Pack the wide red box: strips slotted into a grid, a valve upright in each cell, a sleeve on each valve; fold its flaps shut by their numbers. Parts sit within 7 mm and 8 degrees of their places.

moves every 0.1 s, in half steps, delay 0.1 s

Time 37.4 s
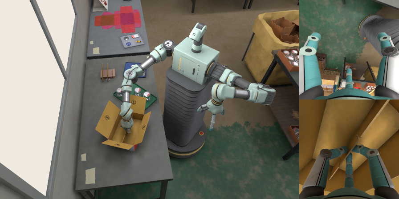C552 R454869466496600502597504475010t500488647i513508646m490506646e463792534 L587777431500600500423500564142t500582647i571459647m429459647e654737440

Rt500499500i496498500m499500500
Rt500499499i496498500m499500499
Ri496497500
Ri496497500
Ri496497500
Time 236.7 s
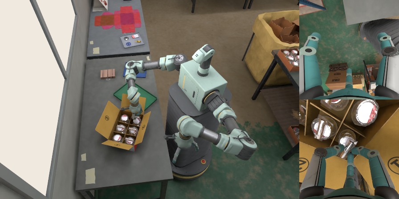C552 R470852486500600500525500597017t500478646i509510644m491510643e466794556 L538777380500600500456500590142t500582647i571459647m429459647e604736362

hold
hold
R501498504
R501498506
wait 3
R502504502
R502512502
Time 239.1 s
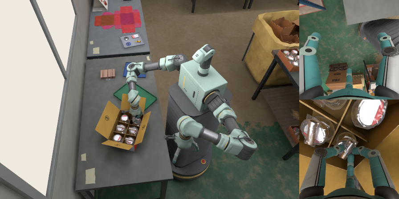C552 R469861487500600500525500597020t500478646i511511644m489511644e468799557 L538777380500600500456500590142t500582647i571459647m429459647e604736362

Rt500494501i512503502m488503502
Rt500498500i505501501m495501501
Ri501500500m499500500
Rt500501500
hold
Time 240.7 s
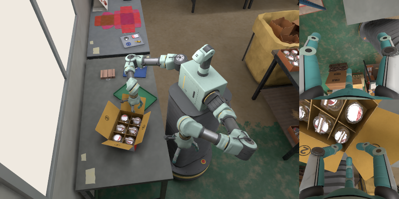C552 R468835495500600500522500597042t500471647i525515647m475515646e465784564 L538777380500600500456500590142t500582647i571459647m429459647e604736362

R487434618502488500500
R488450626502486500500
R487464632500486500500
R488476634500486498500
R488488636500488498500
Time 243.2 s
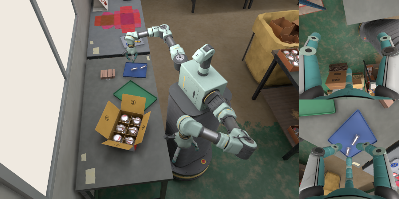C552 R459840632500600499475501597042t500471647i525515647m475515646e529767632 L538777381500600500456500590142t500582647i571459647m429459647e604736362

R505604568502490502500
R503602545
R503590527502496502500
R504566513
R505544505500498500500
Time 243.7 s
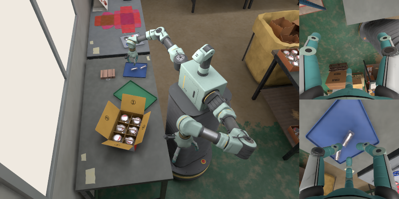C552 R459861644500600500470500595042t500471647i525515647m475515646e523772630 L538777381500600500456500590142t500582647i571459647m429459647e604736362

R504522501
hold
hold
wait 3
R503496496
R503496494
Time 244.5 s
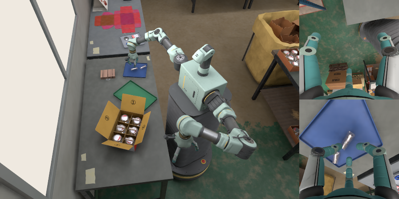C552 R460866645500600500469500595042t500471647i525515647m475515646e519773629 L538777381500600500456500590142t500582647i571459647m429459647e604736362

hold
hold
hold
R502504498t500499500i501500500m499500500
R500514498
R501530496t500499500
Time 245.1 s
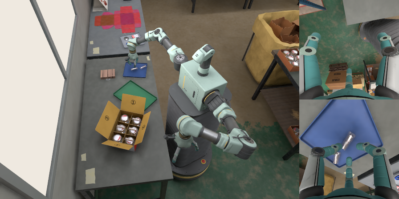C552 R460866644500600500469500595042t500471647i525515647m475515646e520773629 L538777381500600500456500590142t500582647i571459647m429459647e604736362

R499544494
R501546496
R500542498
R502532500
R502522500
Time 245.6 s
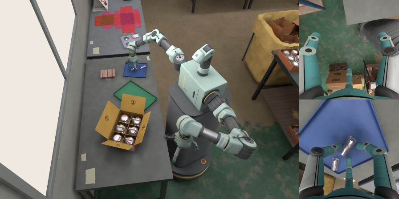C552 R459874644500600500469500595043t500470647i526515647m474515646e514774626 L538777381500600500456500590142t500582647i571459647m429459647e604736362

R502512498
hold
R504500499500502500500
R504498499
hold
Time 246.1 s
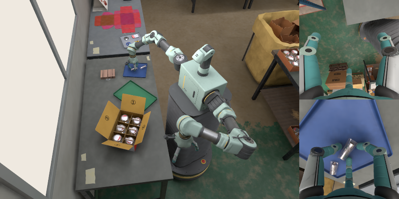C552 R459878644500600500469500595043t500470647i526515647m474515646e512775625 L538777381500600500456500590142t500582647i571459647m429459647e604736362

Rt500499500i499501500
Rt500509500i492496500m507496500
Rt500502499i497499499m502499499
Rt500506498i493496498m507496498
R502498500t500509496i490494495m511494495
Rt500510497i489493496m511493496
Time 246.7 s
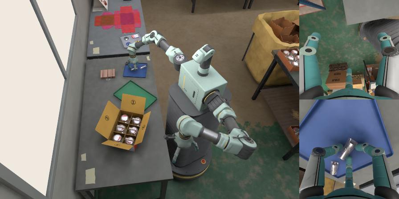C552 R459878644500600500470500595035t500474646i522513646m478513646e512775625 L538777381500600500456500590142t500582647i571459647m429459647e604736362

hold
Rt500509497m505495498
hold
hold
R502488498
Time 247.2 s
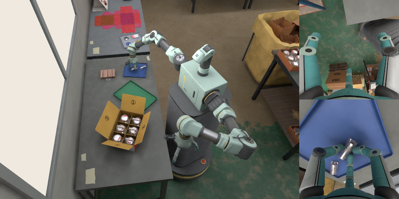C552 R459878644500600500470500595022t500476646i513511643m488510643e512775625 L538777380500600500456500590142t500582647i571459647m429459647e604736362

R502476498
R503452496t500511496i497495498m503495498
R501428494
R501402482500504500500
R500384469500508500500
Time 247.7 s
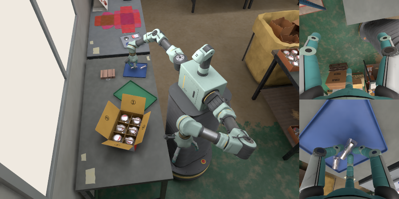C552 R459870643500600500470500595021t500477646i512511643m489511643e516774627 L538777381500600500456500590142t500582647i571459647m429459647e604736362

R497378451500510500500
R497380434500512500500
R494392415500512500500
R493404401500512500500
R491420388500512500500
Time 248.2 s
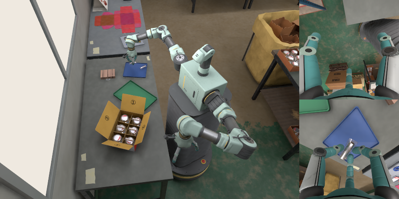C552 R458846631500600500477500597021t500477646i512511643m489511643e526768631 L538777381500600500456500590142t500582647i571459647m429459647e604736362

R491432380500514500500
R492444374500514500500
R491452370500514500500
R491462368500512500500
R489468366500512500500
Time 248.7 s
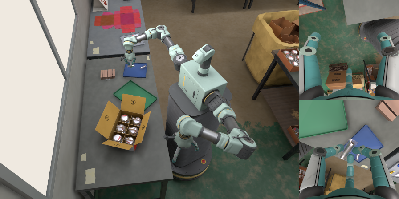C552 R456833605500600500487500599021t500477646i512511643m489511643e523767630 L538777381500600500456500590142t500582647i571459647m429459647e604736362

R490474364498512500500
R490476364498514500500
R490478364498514500500
R490478364500514500500e410516450
R490478362500512500500e406510439 Le498496500
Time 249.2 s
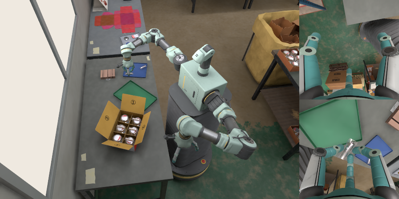C552 R454828576500600500497500600021t500477646i512511643m489511643e508770624 L538777380500600500456500590142t500582647i571459647m429459647e604736362

R492478362500512500500
R490480364500512500500
R492480364498512500500
R490482364498512500500
R490484364498514500500
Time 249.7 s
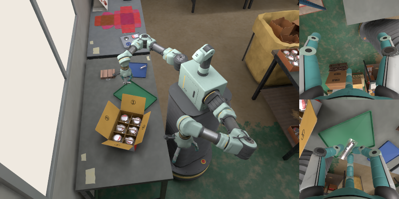C552 R451824547500600500506500600021t500477646i512511643m489511643e489772609 L538777380500600500456500590142t500582647i571459647m429459647e604736362

R490490364500514500500
R490496362500514502500
R490508364500512502500
R491520366500512502500
R492538372500512500500
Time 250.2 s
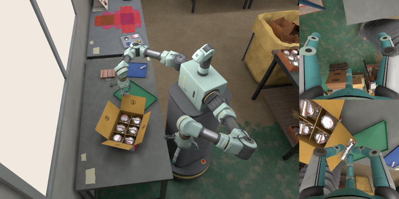C552 R449824518500600500516500599021t500477646i512511643m489511643e472774586 L538777380500600500456500590142t500582647i571459647m429459647e604736362

R492556382498512500500
R493580399498512500500
R495596420498510502500
R498600447500508502500
R500592469
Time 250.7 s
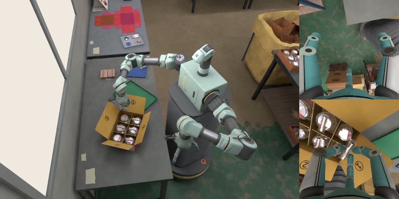C552 R447839495500600500524500597021t500477646i512511643m489511643e465783564 L538777380500600500456500590142t500582647i571459647m429459647e604736362

R500570488
R501546496
R502524500
R502508502
hold
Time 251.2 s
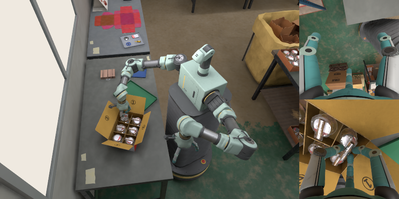C552 R447852492500600500525500597021t500477646i512511643m489511643e466791560 L538777380500600500456500590142t500582647i571459647m429459647e604736362

hold
hold
hold
R501498504
R501498506
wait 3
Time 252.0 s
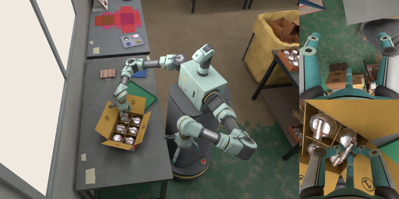C552 R447852492500600500525500597021t500477646i512511643m489511643e466792561 L538777380500600500456500590142t500582647i571459647m429459647e604736362

R502502502
R502510502
R502524502
R502534502
R502538502
R502534502
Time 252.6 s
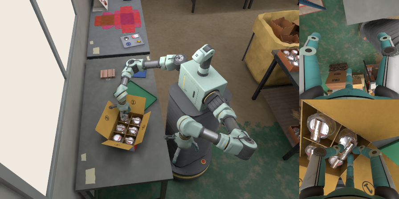C552 R447855493500600500525500597021t500477646i512511643m489511643e466794560 L538777380500600500456500590142t500582647i571459647m429459647e604736362

R502526502
R502520502
hold
hold
hold
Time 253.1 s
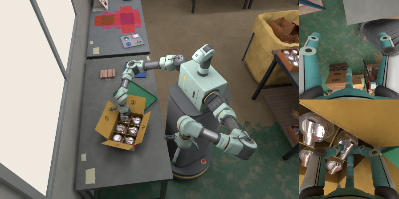C552 R447861493500600500525500597021t500477646i512511643m489511643e467797560 L538777380500600500456500590142t500582647i571459647m429459647e604736362

hold
Rt500508497i499496499m501496499
Rt500503499i504499501m496499501
Rt500497500i510502503m489503503
Rt500495501i512503504m487504504
Rt500495501i512503503m488503503
Ri507502501m494501501
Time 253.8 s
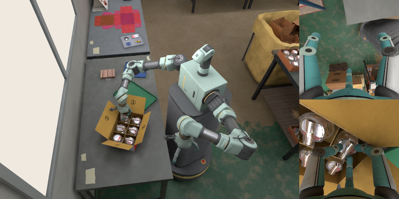C552 R447861493500600500525500597036t500473647i521513646m478514646e467797560 L538777380500600500456500590142t500582647i571459647m429459647e604736362

Rt500499500i504501500m498500500
hold
R500494502m501500500
R500484502i504501501
R499464504500502500500
R501442504500506500500i504501501e493476503
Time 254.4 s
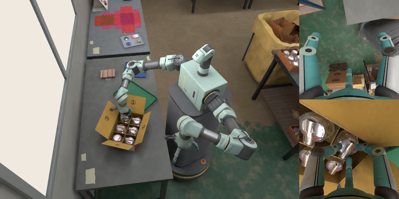C552 R447861492500600500525500597041t500471647i524514646m475514646e467797560 L538777380500600500456500590142t500582647i571459647m429459647e604736362

R504416509500516500500e491464506
R507392516500526500500i499500500
R509380528500536500500
R512378541500542500500
R517388560500546500500i499500500
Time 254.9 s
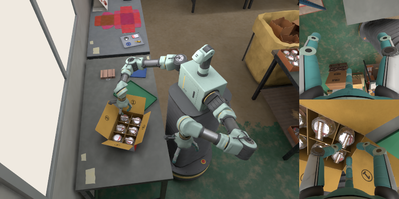C552 R447844495499600500538500593042t500471647i526515647m475514646e466788563 L538777380500600500456500590142t500582647i571459647m429459647e604736362

R520402577500548498500
R524422594500548498500
R526444607500548498500
R528466616500548500500
R530484620500548500500
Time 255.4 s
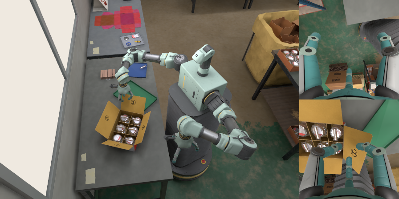C552 R451824511500600500567500574042t500471647i525515647m475514646e469778578 L538777380500600500456500590142t500582647i571459647m429459647e604736362

R533500623500548500500
R533510623500548498500
R531520622500548500500
R530526618500548500500
R530532618500548500500
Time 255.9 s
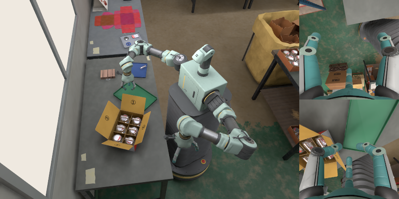C552 R457824536500600500589500546042t500471647i525515647m476514646e482778601 L538777380500600500456500590142t500582647i571459647m429459647e604736362

R530536616500548498500
R530536618500548500500
R530538616500548500500
R530536616502548500500
R530536616502548500500
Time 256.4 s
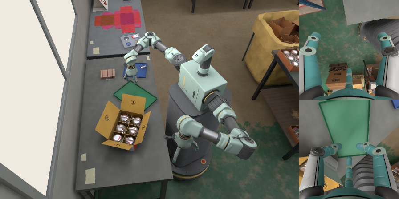C552 R463832561500600500599500512042t500471647i525515647m476514646e502773620 L538777380500600500456500590142t500582647i571459647m429459647e604736362

R530536616500550500500
R530536616500548500500
R532536616500548500500
R532538616500548500500
R530538616500548500500
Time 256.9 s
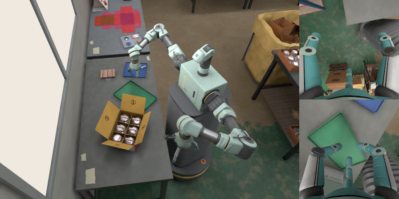C552 R468841586500600500597500477042t500471647i525515647m476514646e521762629 L538777380500600500456500590142t500582647i571459647m429459647e604736362

R530538616500548500500
R530536616502548500500
R530536616502550500500
R530538616502550500500
R530540616500548500500
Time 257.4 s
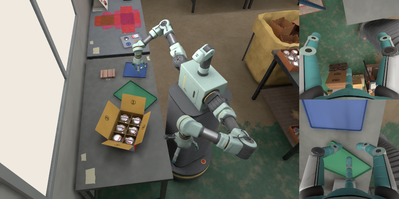C552 R474849611500600500583500444042t500471647i525515647m476514646e532756632 L538777381500600500456500590142t500582647i571459647m429459647e604736362

R532542618500546502500e523510507
R532544620502544502500e515520507
R530544616502536500500
R529544603502526500500
R523538580
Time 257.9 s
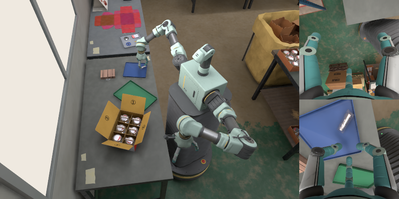C552 R480859636500600500560500420042t500471647i525515647m476514646e537758633 L538777381500600500456500590142t500582647i571459647m429459647e604736362

R516530554502506500500
R508518530
hold
hold
hold
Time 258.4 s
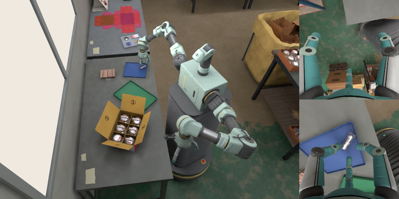C552 R483865648500600500555500416042t500471647i525515647m476514646e535761633 L538777381500600500456500590142t500582647i571459647m429459647e604736362

hold
hold
R503498496
hold
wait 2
R502506498t500499500i501500500m499501500
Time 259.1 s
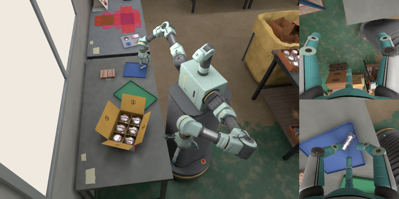C552 R483866647500600500555500416042t500471647i525515647m476514646e535761633 L538777381500600500456500590142t500582647i571459647m429459647e604736362

R502520498
R502538500
R502548502500498500500m499500500
R499540506
R496526509
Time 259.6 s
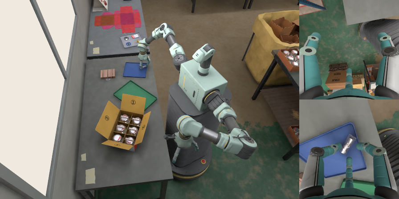C552 R483872647500600500555500417044t500470647i526515647m474515647e532764633 L538777381500600500456500590142t500582647i571459647m429459647e604736362

R493512515
R490504518
R488500520
R488500518
R497502507
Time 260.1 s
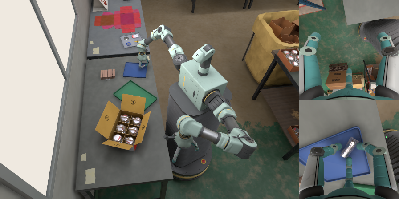C552 R480875651500600500555500417044t500470647i526515647m474515647e528767632 L538777381500600500456500590142t500582647i571459647m429459647e604736362

R505504497
R508508491e504508503
R508512491e502510500
Re498508500
R504504499
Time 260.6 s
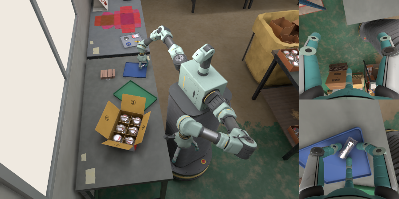C552 R481877651500600500555500417044t500470647i526515647m474515647e527769631 L538777381500600500456500590142t500582647i571459647m429459647e604736362

hold
Ri500501500
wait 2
Rt500509500i493496500m507496500
Rt500502499i498499499m502499499
Rt500506498i492496498m507496498
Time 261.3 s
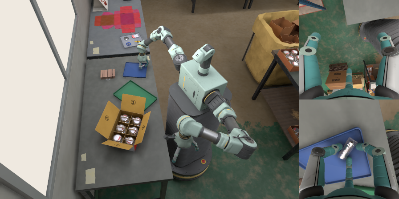C552 R481878650500600500555500417037t500474647i523513647m477513646e527769631 L538777381500600500456500590142t500582647i571459647m429459647e604736362

Rt500509497i490494496m510494496
Rt500507498i493495498m507495498
Rt500507498i495496498m505496498
Rt500507497i496495498m504496498
Rt500506498i498496499m502496499
